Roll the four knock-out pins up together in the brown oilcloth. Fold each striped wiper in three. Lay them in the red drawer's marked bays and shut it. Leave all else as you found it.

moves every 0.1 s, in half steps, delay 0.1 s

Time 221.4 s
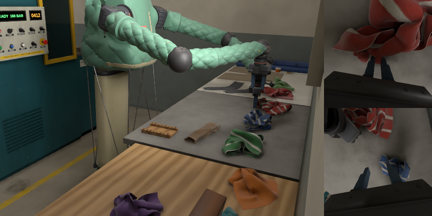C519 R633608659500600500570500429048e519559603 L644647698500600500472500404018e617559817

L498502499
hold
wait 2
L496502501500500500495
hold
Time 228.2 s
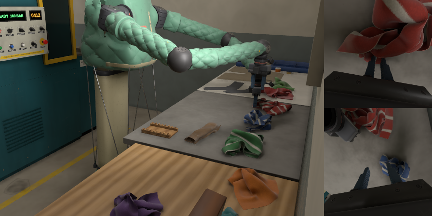C519 R633608659500600500570500429048e519559603 L645647699500600501472501404013e616559818

hold
hold
L496502501501500502497
L496500501501500502497
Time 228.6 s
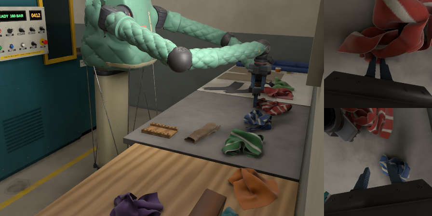C519 R633608659500600500570500429048e519559603 L645647699500600500472500404009e616559819

hold
L498502499
L498502499500500500497
hold
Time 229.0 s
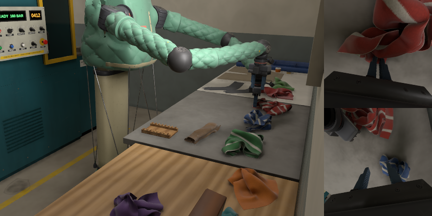C519 R633608659500600500570500429048e519559603 L645647699500600500472500404002e616559819

L496502499500502500505
hold
L496502501500500500495
hold
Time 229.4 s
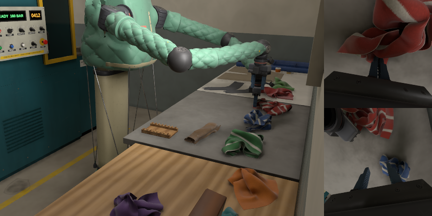C519 R633608659500600500570500429048e519559603 L645647699500600500471500404004e616559819

hold
hold
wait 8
L496490499
L496482499500498500500
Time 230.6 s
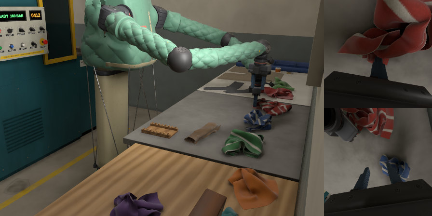C519 R633608659500600500570500429048e519559603 L645647699500600500471500404000e616559819

L499476496500488500500
L500476492500478500510
L498478488500470500507
L498484488500466500508
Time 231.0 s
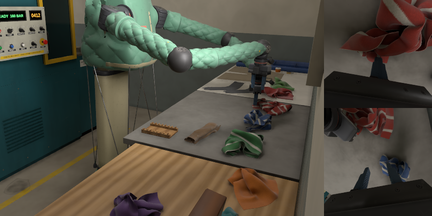C519 R633608659500600500570500429048e519559603 L645643698500600500482500402000e617558818

L498486488500464500500
L498486488500464500506
L498484488500464500500e503502476
L498486488500464500500
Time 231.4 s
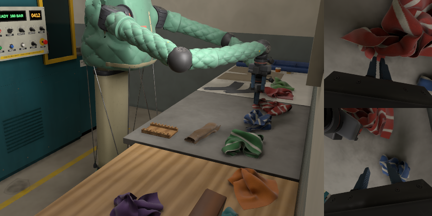C519 R633608659500600500570500429048e519559603 L645641696500600500504500400010e616559817

L498486488500464500500
L496488489500464500503
L498492492499466498500
L496496495499466498500
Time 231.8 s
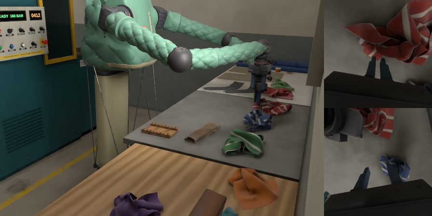C519 R633608659500600500570500429048e519559603 L645639694499600500533500406013e617559815

L497498497500464500500
L498500499500464500503
L498502499500464500500e499512482
L498504501500464500500
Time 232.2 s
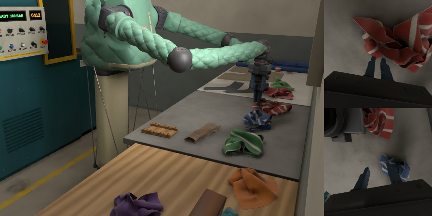C519 R633608659500600500570500429048e519559603 L645639693500600500556500417016e616561815

L498502499500464500500
L496502501500466500503
L498500499500466500500
L498502501500464500500
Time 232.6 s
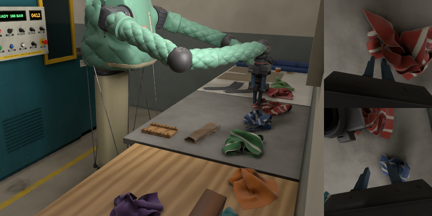C519 R633608659500600500570500429048e519559603 L645641693499600500575500434019e616563815

L498502499500464500500e499510484
L498502501499464498503
L498502501499464498500
L496504501500466500500
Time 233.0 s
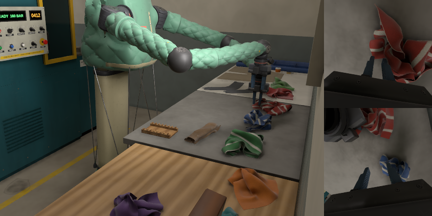C519 R633608659500600500570500429048e519559603 L645641693500600499588500452022e615564815

L498500499502474499500
L498498499502482499500
L498496499500492500500
hold
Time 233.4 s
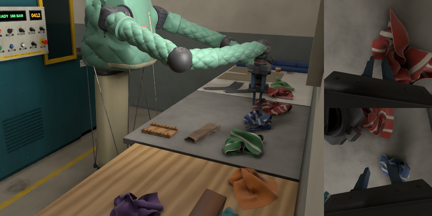C519 R633608659500600500570500429048e519559603 L645642693500600500595500470022e615566815

hold
hold
L498506501
L499516502
L499522504
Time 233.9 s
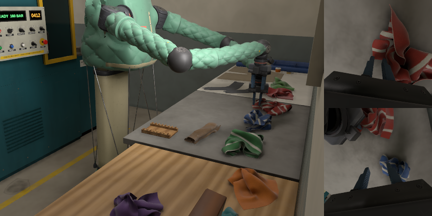C519 R633608659500600500570500429048e519559603 L645643693500600500596500471022e615566815

L501518502
L498510501
hold
hold
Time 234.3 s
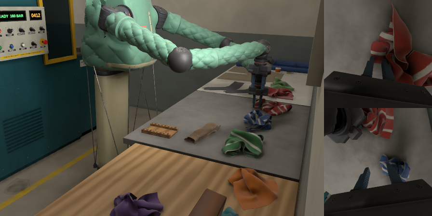C519 R633608659500600500570500429048e519559603 L646647694500600500596500471022e614568815

hold
L498498501
L498502501
L498504499
L498506499
hold
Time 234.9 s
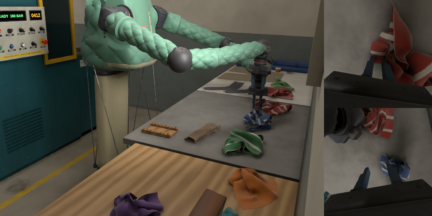C519 R633608659500600500570500429048e519559603 L646647694500600500596500471022e614568815

L498504501
hold
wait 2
L496504499500500500497
hold
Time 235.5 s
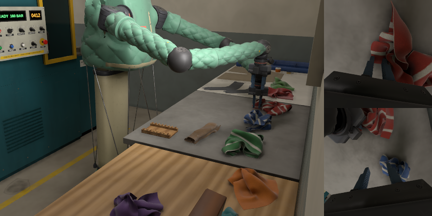C519 R633608659500600500570500429048e519559603 L646647694501600500596499471022e614568815

L496502501501500502496
hold
L496504499500500500496
hold
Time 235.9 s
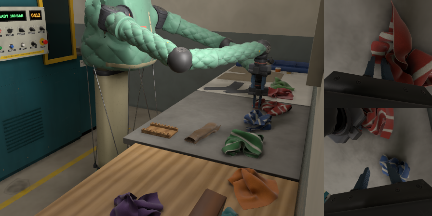C519 R633608659500600500570500429048e519559603 L646647694500600500596500471014e614568815

L496502501501500502496
hold
L496504499501500502497
hold
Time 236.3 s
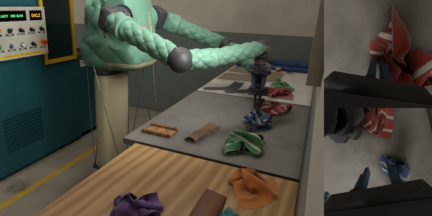C519 R633608659500600500570500429048e519559603 L646647694500600500596500471005e614568815

L496504501500500500497
hold
L496504501500500500506
hold
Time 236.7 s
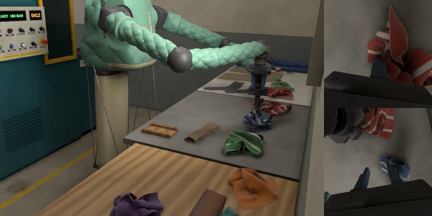C519 R633608659500600500570500429048e519559603 L646647694500600500596499471002e614568815

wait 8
L498502501
hold
L498504499
hold
hold
hold
hold
hold
L496502501
hold
hold
L498504501
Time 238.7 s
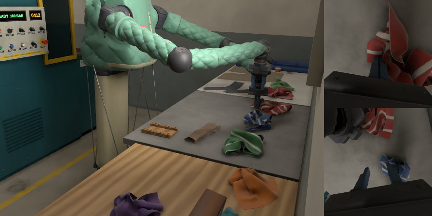C519 R633608659500600500570500429048e519559603 L646647694500600500596499471002e614568815

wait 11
L496502499
hold
L498504501
hold
hold
hold
hold
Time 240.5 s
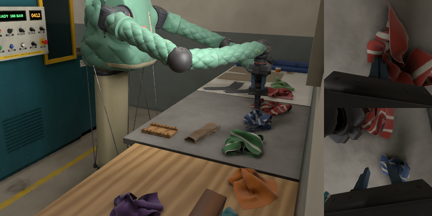C519 R633608659500600500570500429048e519559603 L646647694500600500596499471002e614569815

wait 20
L496496499
L496488499
hold
hold
hold
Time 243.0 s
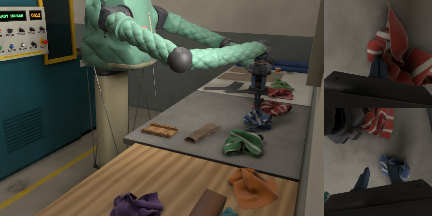C519 R633608659500600500570500429048e519559603 L646646694500600500596500471002e614568815

hold
L498496501
hold
hold
L499496498
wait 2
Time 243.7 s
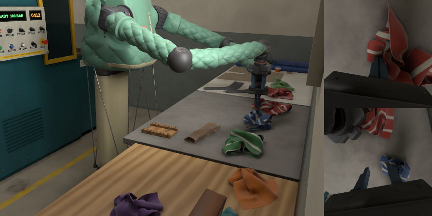C519 R633608659500600500570500429048e519559603 L646646694500600500596500471002e614568815

L496496501
hold
L496496499500500500507
hold
L491496499500500500514
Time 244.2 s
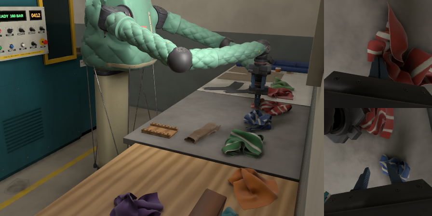C519 R633608659500600500570500429048e519559603 L646646694500600500596500471006e614568815

L487496500
L487498500500498500505
L491500499
L493502498
